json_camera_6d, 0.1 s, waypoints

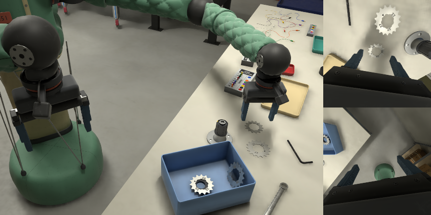R -212 55 631, -1 77 64, -88 30 -37, 110. L 303 28 967, -1 77 64, -100 -1 -1, 77. Camera 690, 1 -77 -64
{"right": {"position": [-0.212, 0.055, 0.631], "rotation": [0.476, 0.565, -0.674, -0.879, 0.298, -0.371], "gripper": 0.110}, "left": {"position": [0.303, 0.028, 0.967], "rotation": [0.001, 0.641, -0.768, -1.000, -0.006, -0.006], "gripper": 0.077}}

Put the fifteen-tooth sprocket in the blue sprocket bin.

{"right": {"position": [-0.211, 0.055, 0.631], "rotation": [0.476, 0.565, -0.674, -0.879, 0.299, -0.370], "gripper": 0.110}, "left": {"position": [0.306, 0.032, 0.977], "rotation": [0.016, 0.642, -0.767, -1.000, 0.005, -0.017], "gripper": 0.077}}
